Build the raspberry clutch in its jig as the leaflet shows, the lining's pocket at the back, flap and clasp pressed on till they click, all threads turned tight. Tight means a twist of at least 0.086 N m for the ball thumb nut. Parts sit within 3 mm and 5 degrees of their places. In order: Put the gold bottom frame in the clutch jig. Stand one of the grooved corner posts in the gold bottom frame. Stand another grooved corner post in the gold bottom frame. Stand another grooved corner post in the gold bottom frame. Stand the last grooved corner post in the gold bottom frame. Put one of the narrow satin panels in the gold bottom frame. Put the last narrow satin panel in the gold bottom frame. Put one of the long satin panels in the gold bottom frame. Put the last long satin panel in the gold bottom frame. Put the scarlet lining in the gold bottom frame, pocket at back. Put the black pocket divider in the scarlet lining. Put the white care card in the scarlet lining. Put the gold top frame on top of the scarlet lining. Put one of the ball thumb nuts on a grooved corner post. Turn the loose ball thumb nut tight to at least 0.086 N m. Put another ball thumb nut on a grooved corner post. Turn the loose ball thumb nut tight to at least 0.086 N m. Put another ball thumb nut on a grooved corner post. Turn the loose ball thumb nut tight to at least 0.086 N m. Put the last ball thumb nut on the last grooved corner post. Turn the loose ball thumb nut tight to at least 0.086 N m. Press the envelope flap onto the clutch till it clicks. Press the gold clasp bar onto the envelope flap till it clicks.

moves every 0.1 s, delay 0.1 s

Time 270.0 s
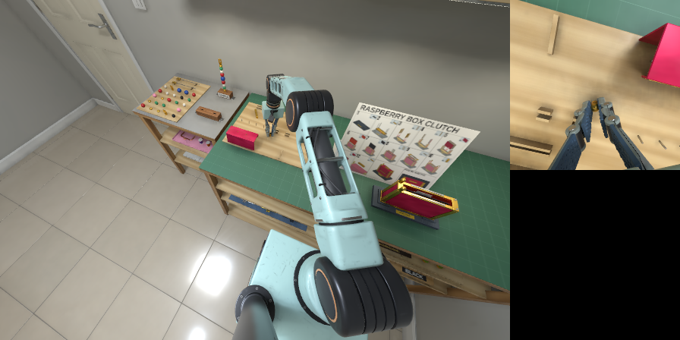C559 R523676418501600500401501489014e534572337

hold
R500489500
R500475500
R500457500
R501446499
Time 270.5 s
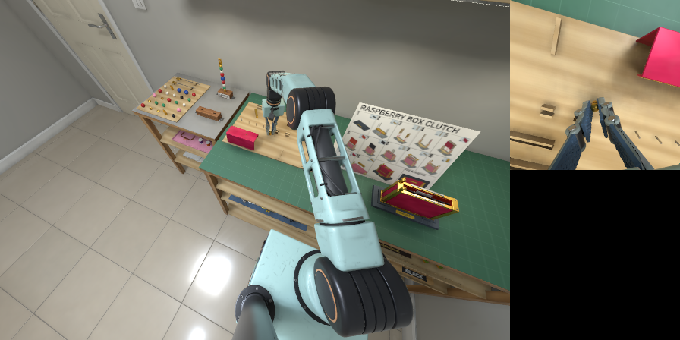C559 R523669418501600500401501489013e534566335

R506438495
R514440489499499500500
R529458478499492500500
R543474469499484500500
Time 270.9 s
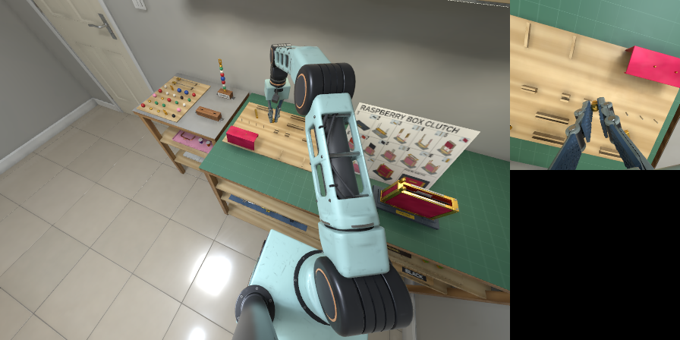C559 R528643415501600501401501486013e538547328

R551487463499482500500
R553493462499482500500
R554497461499483500500
R553497462499483500500
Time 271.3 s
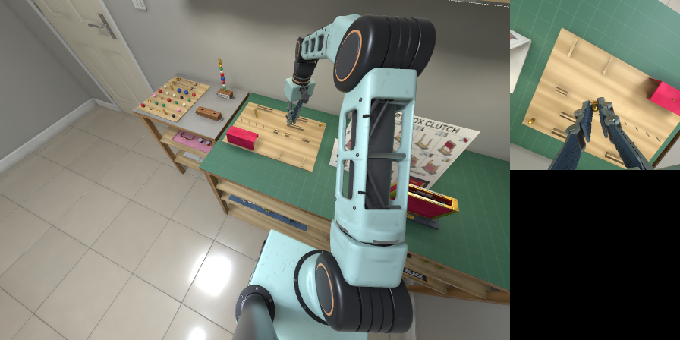C559 R547638401501600501407501464013e548533319

R553497461499483500500
R554497461499483500500
R554496461499483500500
R553496462499483500500
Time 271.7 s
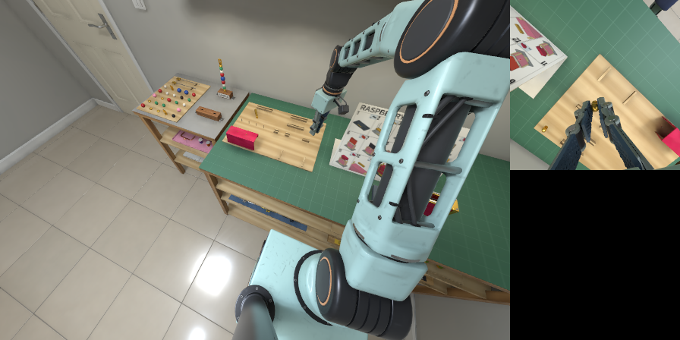C559 R570637384500600501419500441013e560523307

R553497461499483499500
R553497462500484499500e517490478
R552497463500484500500
R554497461499483500500
